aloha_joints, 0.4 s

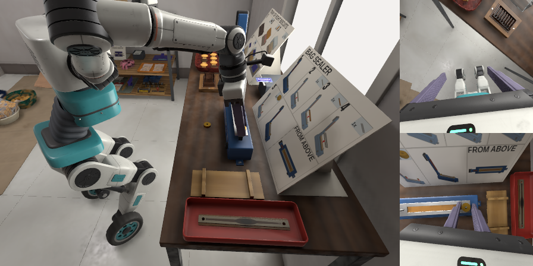R joints 24 131 -37 108 -68 65 51, 309 -596 100, 14 -21 -97, -82 -57 0, 33. L joints 127 13 -92 90 -54 97 -102, 373 6 210, 0 0 -100, 0 -100 0, 128. Torso joints 214. Base. Camera -115 -870 504, 51 55 -66, 74 -67 1
[2.213, 0.232, -1.598, 1.564, -0.944, 1.689, -1.780, 1.00, 0.424, 2.281, -0.649, 1.889, -1.188, 1.128, 0.893, 0.26, 0.214, 0.000, 0.000, 0.000]

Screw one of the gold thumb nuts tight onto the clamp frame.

[2.213, 0.233, -1.599, 1.565, -0.944, 1.689, -1.779, 1.00, 0.559, 2.092, -0.647, 1.687, -1.128, 1.382, -0.135, 0.26, 0.214, 0.000, 0.000, 0.000]
